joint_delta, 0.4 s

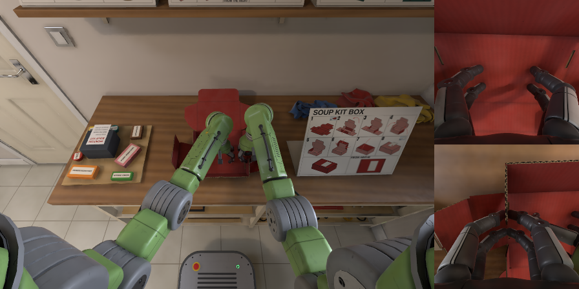R joints -8 -7 64 48 49 -132 -34, 516 -131 64, 0 1 -100, -1 100 1, 0, tips 19 -6 146, 18 7 146, -18 5 145, -18 -5 145. L joints -25 6 56 31 34 -109 -29, 540 -8 18, 7 -1 -100, -2 100 -1, 79, tips 18 47 147, 18 -48 146, -18 -47 147, -18 48 147. Torso joints 776. Base. Head 0 55. Camera 99 1 752, 57 0 -82, 0 -100 0

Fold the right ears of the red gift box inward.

R503580404469446584443500t499515492i500478488m500480489r500520489 L499495485504489524492510t500499501i500490500m500500500r500500500 T499 B500500500
